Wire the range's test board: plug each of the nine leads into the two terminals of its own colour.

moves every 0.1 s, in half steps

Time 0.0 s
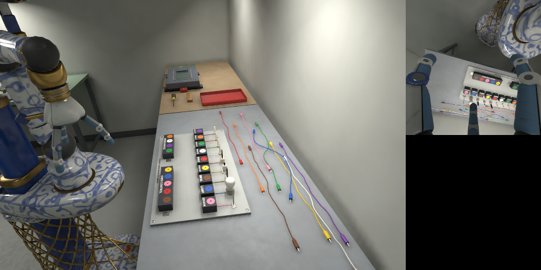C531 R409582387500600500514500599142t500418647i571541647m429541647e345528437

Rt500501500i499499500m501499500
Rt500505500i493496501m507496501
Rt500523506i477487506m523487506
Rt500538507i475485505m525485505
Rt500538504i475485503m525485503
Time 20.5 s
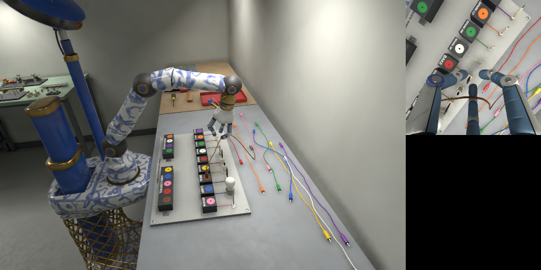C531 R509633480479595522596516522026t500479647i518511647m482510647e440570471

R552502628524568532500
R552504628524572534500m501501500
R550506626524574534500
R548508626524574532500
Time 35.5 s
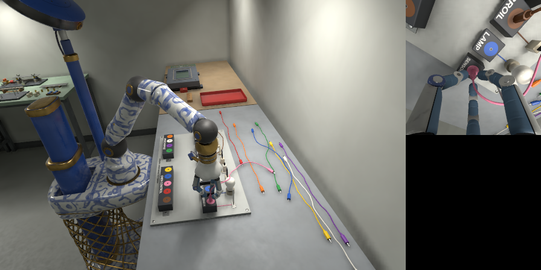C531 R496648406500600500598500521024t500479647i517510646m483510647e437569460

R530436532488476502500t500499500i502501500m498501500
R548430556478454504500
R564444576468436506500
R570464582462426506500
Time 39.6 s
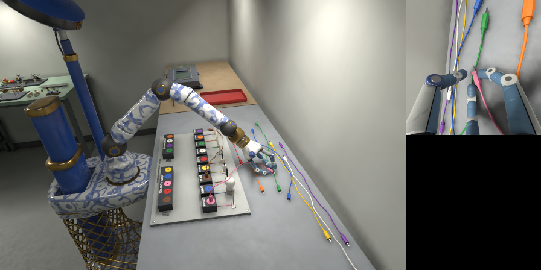C531 R562667456568564464443577530026t500478647i519507645m481507646e452583491

Ri500505502m500505502
R502506498i501506502m500506502
Rt500503500i489498501m511498501
Ri478493489m522492489
hold
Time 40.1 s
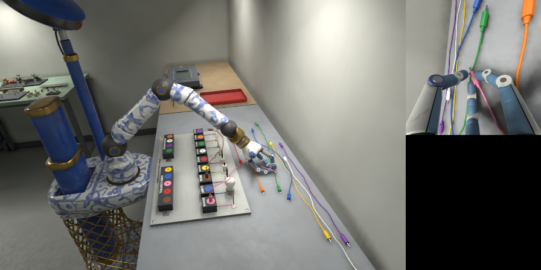C531 R562667456567564464443577530014t500480647i512504645m488503646e452583492

Ri486499492m514499491
Ri487501494m513502493
hold
Ri487500494m513500494
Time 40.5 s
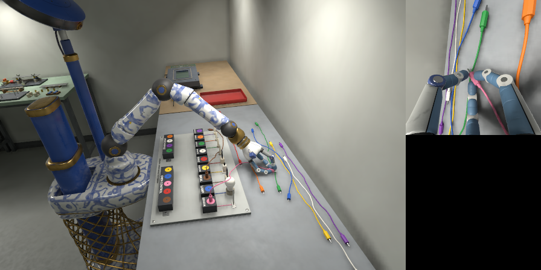C531 R562668456567564464443577530013t500481647i512503644m489504643e452583492

hold
hold
hold
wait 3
R500500502
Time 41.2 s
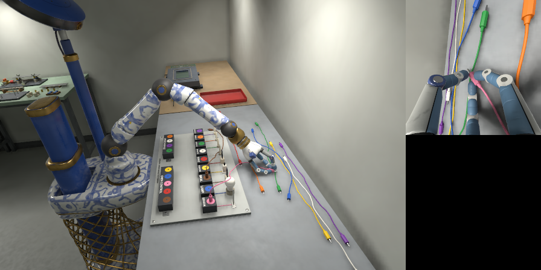C531 R562668456567564464443577530013t500481647i512503644m489504643e452583492

hold
hold
hold
Ri480495491m517493492
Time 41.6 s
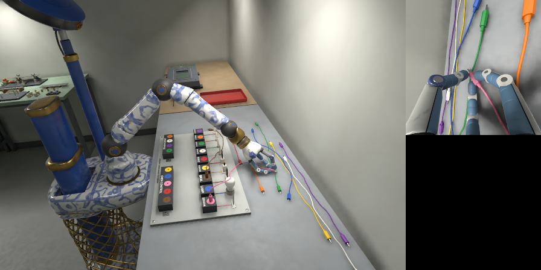C531 R562668456567564464443577530013t500481647i512502644m489504643e452583492

hold
hold
Ri482498491m518497492
Ri482499491
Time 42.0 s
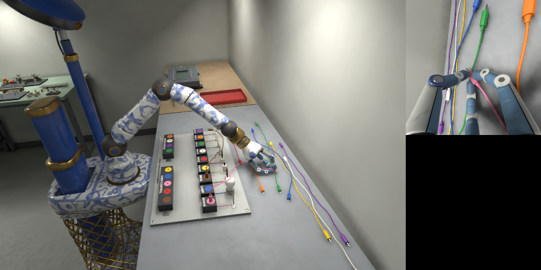C531 R562668456567564464443577530012t500481647i511500644m489501644e452583492

hold
hold
hold
hold
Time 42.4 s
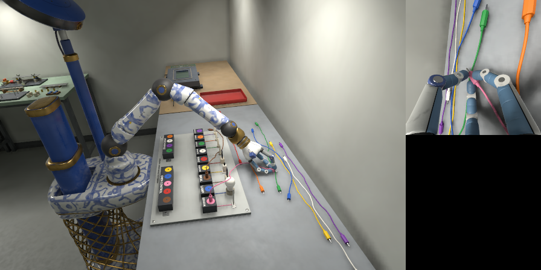C531 R562668456567564464443577530012t500481647i511500644m489502645e452583492

R492480498
R482454496
R466424492506506500500
R456406490516512502500
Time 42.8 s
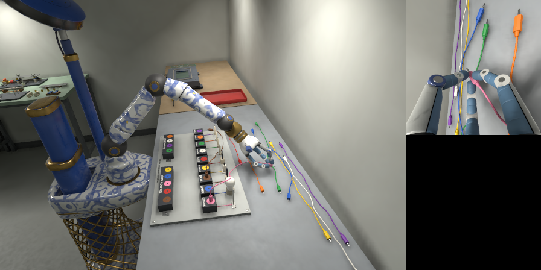C531 R558659455567565464444576532012t500481647i511500644m489502645e447577488

R444392486524518502500
R432386482530522502500
R424388482532524502500
R420392480536526504500
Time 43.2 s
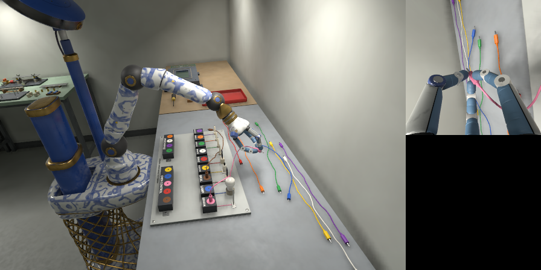C531 R544637451561572468450567554012t500481647i511500644m489502645e429563475

R414398480540528504500
R410400478542530504500
R406404476542534504500
R406408476544534504500
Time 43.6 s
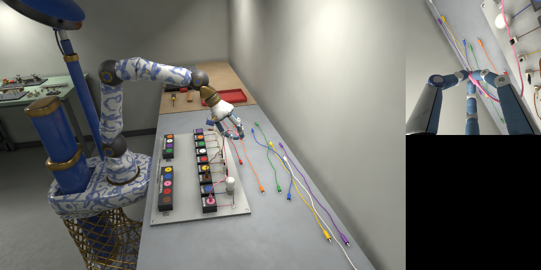C531 R523614447553582479466544583012t500481647i511500644m489502645e411556472

R402410476546534504500
R398412474548534504500
R398416472548536506500
R396418474548536506500
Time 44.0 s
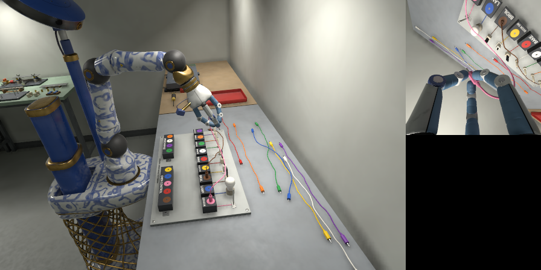C531 R504598442549587493485517597012t500481647i511500644m489502645e397554473

R394420474548536504500
R390424474548534504500
R386432472548534504500
R384442472546534504500
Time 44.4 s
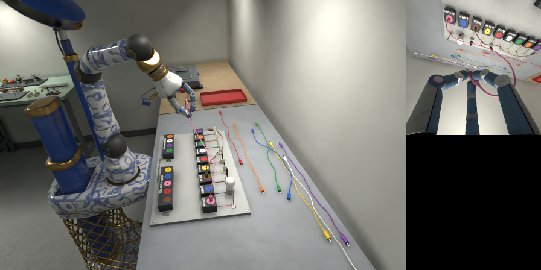C531 R479581437547587513513479597012t500481647i511500644m489502645e388554474

R386466474542530504500
R394496476540528504500
R412540480538526504500
R430578484536526504500
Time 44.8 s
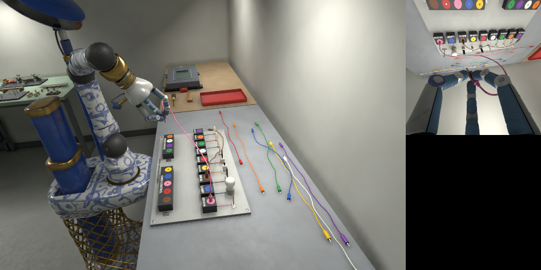C531 R458584433550582527531454583012t500481647i511500644m489502645e380554477

R454610488536526504500
R470628490534526506500
R484634494532524506500
R492634496528522504500
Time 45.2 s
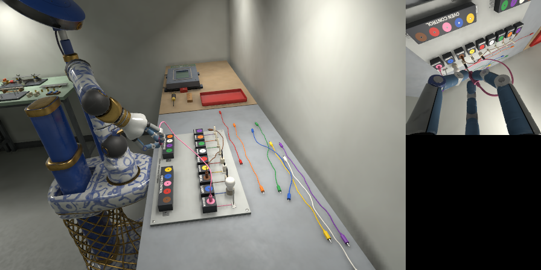C531 R453606431553577536544439565012t500481647i511500644m489502645e378555478

R496634498520516502500
R496632498512510502500
R496622498
R496606498500502504500
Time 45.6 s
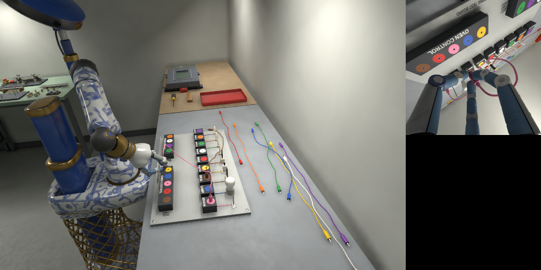C531 R453637430556572540549432554012t500481647i511500644m489502645e386554472

R496580500
R498556500
R500530500
hold
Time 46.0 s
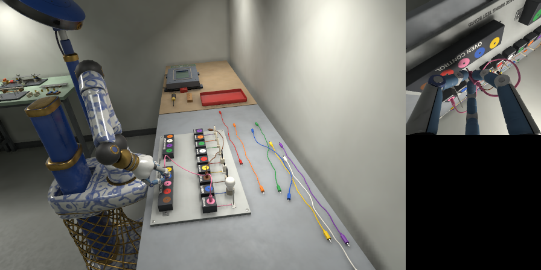C531 R452647430555573540550433554012t500481647i511500644m489502645e392554467

hold
hold
hold
R498504500502502502500
R498510502502504502500
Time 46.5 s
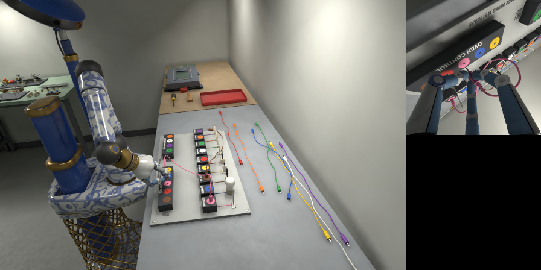C531 R452647430555574540551433554012t500481647i511500644m489502645e392554467

R500514502
R500514502
R500512500
R500510500
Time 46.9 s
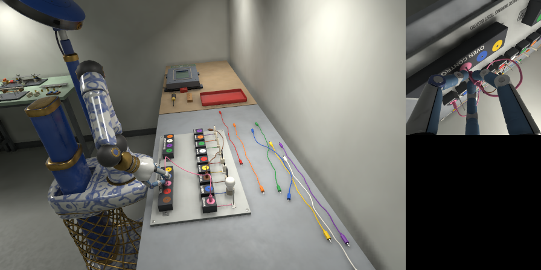C531 R452650431555574539552433553012t500481647i511500644m489502645e394554466

R500510500
R500510500
R500508500
R500508500
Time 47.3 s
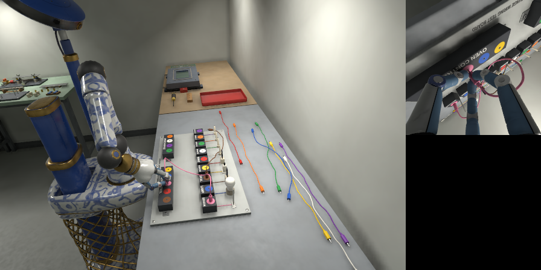C531 R452652431555573539552433553012t500481647i511500644m489503645e395554465

hold
hold
hold
R502506500
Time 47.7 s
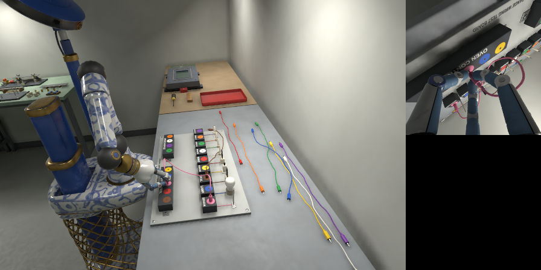C531 R452652430555573539552433553012t500481647i512500644m489504645e395554465

R502508500
R502508500
hold
hold
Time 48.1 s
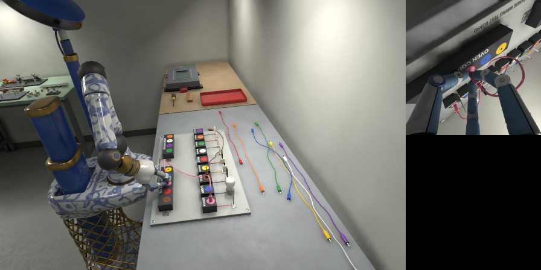C531 R452653430555573539552433553012t500481647i512500644m489504645e396555465

hold
hold
Ri501503499m500502498
Ri510506499m490506499
R502504502i510506498m490506498
